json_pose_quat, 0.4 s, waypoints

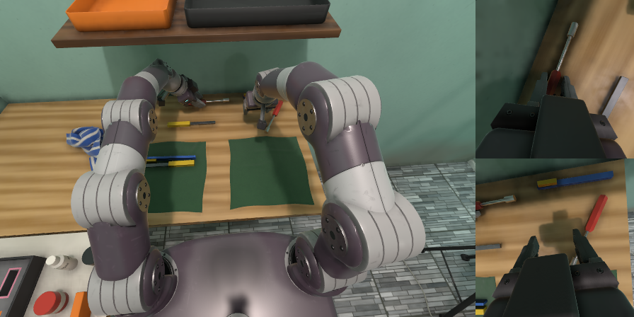R 572 -130 820, 50 2 -86, 4 -100 0, 70. L 681 80 784, 37 -42 -83, -93 -21 -30, 30. Base. Head -6 56. Camera 13 -7 1349, 55 -6 -83, -10 -100 0
{"right": {"position": [0.572, -0.130, 0.820], "rotation": [0.006, -0.965, -0.018, -0.261], "gripper": 0.070}, "left": {"position": [0.681, 0.080, 0.784], "rotation": [0.043, 0.723, -0.625, 0.290], "gripper": 0.030}, "base": [0.000, 0.000, 0.000], "head": [-0.099, 0.980]}

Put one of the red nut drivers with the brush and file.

{"left": {"position": [0.681, 0.080, 0.782], "rotation": [0.041, 0.722, -0.626, 0.293], "gripper": 0.018}, "head": [-0.097, 0.979]}
